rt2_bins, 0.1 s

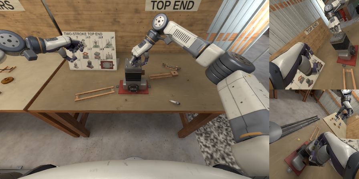R 587 -26 219, -1 2 -100, -34 94 2, 12, tips 18 28 106, 18 66 107, 6 44 70, -10 40 61, -22 40 56. L 581 279 292, 35 -36 -87, -61 62 -50, 20, tips 17 -22 106, 17 -71 108, 6 -43 74, -10 -40 66, -21 -39 59. Base. Head 0 50. Camera 127 0 565, 64 0 -77, 0 -100 0

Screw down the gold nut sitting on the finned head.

0 128 128 128 126 127 128 225 128 128 128 128 128 128 128 128 128 128 128 128 128 128 128 128 128 128 128 128 128 201 128 128 128 128 128 128 128 128 128 128 128 128 128 128 128 128 128 128 128 128
